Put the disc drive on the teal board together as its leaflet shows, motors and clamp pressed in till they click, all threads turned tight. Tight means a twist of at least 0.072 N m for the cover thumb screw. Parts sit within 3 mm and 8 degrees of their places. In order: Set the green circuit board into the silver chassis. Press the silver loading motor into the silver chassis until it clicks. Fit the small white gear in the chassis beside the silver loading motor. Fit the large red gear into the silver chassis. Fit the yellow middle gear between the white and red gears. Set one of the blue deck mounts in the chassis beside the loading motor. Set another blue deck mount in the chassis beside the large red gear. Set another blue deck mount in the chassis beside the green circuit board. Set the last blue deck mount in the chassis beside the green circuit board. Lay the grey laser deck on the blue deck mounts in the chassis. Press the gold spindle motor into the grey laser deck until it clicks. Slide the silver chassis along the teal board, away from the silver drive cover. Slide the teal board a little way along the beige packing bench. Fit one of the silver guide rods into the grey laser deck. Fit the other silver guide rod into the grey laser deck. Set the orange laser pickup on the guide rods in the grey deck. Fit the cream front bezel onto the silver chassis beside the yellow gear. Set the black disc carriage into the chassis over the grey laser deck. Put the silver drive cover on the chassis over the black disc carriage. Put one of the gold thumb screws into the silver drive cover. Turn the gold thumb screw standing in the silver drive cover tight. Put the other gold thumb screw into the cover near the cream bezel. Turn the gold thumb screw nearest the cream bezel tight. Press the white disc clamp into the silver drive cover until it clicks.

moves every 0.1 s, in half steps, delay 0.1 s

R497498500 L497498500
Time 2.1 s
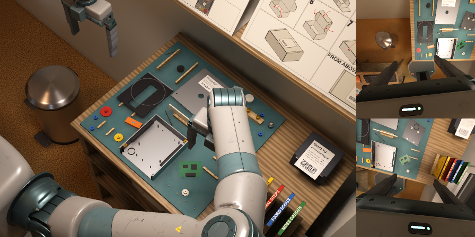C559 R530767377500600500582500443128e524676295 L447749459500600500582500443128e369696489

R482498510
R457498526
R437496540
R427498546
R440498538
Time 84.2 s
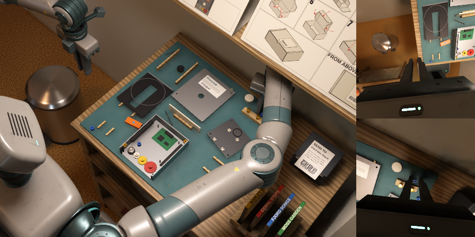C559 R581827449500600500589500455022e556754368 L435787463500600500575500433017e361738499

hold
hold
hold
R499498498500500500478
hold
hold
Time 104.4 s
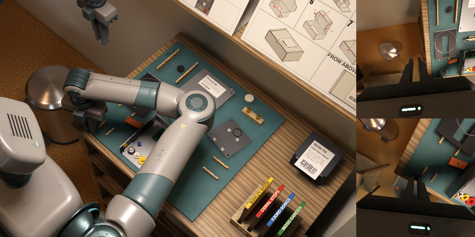C559 R437827431500600500595500467011e518756406 L446787494500600500575500433017e364739499

R517432499
R545418501500498500500
R579426501500488500500
R609450502500472500500
R625474502500458500500
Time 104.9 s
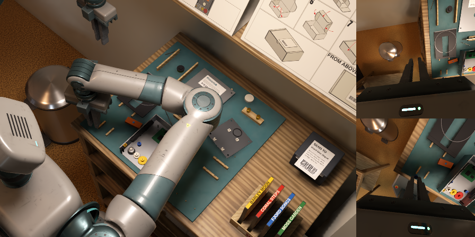C559 R446813432500600500596501471011e527748400 L446787494500600500575500433017e364739499

R633490502499450498500
R632494504499446498500
R632494504502446499500
R632498504502450499500
R630510502502460499500
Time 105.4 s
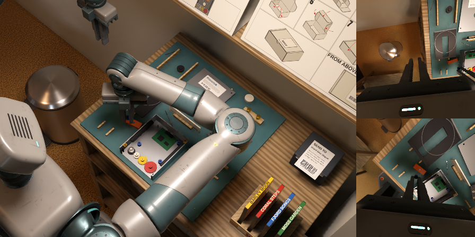C559 R474811433499600500600501508011e546750383 L446787494500600500575500433017e363739499

R612528502500472497500
R577548501
R541552499
R517534499502498499500
R506514498
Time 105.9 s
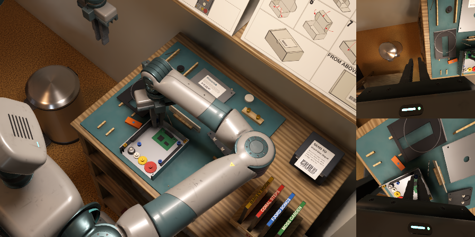C559 R493819433500600500597500524011e553756373 L446787494500600500575500433017e363739499

hold
hold
hold
R499500498
R499502496
R499506496
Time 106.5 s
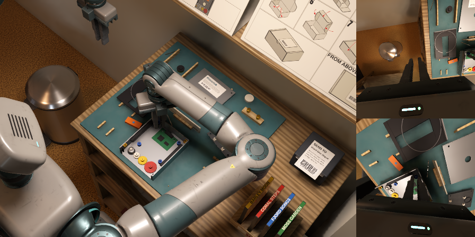C559 R493820433500600500597500524011e553756373 L446787494500600500575500433017e363739499

R499508496
R499510496
R500512497
R500512497
R500512497
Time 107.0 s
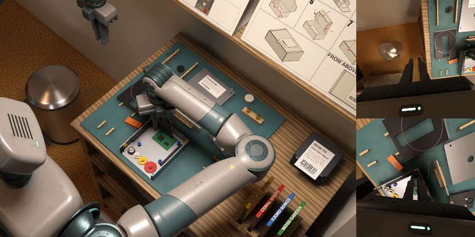C559 R493823433500600500597500524011e553758373 L446787494500600500575500433017e363739499

R500510497
R500510497
R500512497
R500512497
R500510497
